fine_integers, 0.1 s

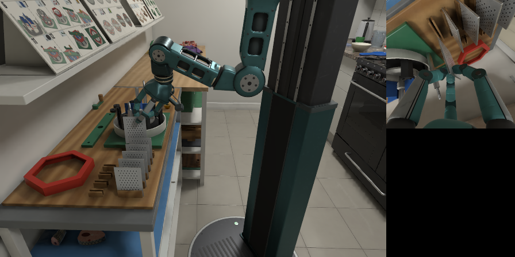R 384 -172 160, 58 -14 -80, 81 21 55, 0, tips 0 -6 152, 10 6 151, -6 3 152. Base. Camera 525 600 527, -35 -81 -47, -92 40 0
38414,-17165,16039,16455,19368,3747,0,0,-583,15194,1025,592,15135,-560,323,15168,0,0,0

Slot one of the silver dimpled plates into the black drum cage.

41118,-19576,19139,14964,20373,4171,1822,0,1500,13902,-1447,-792,13357,1837,-1017,13139,0,1,0
